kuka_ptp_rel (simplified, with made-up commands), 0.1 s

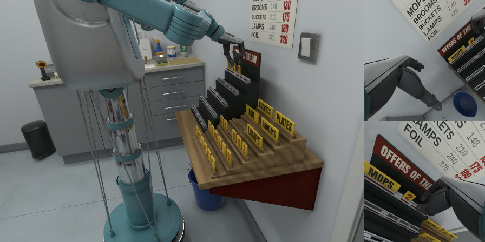R joints 59 20 -77 94 16 -80 79, 535 -62 268, 16 0 -99, 98 -10 16, 5, tips 15 32 125, 16 61 126, 6 43 71. L joints 48 46 -38 129 43 -101 53, 433 221 397, 0 0 -100, -100 0 0, 96, tips 15 12 123, 21 -106 124, 4 -106 125. Torso joints 543. Base. Camera 164 -1015 479, 11 90 -42, 98 -16 -9

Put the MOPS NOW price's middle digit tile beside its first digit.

R: PTP_REL {A1 -1.70, A2 3.61, A3 0.12, A4 3.68, A5 -0.34, A6 0.26, A7 0.36}
R: GRIP(5.5)
L: PTP_REL {A1 -0.04, A2 0.05, A3 0.04, A4 -0.03, A5 0.03, A6 0.07, A7 -0.04}
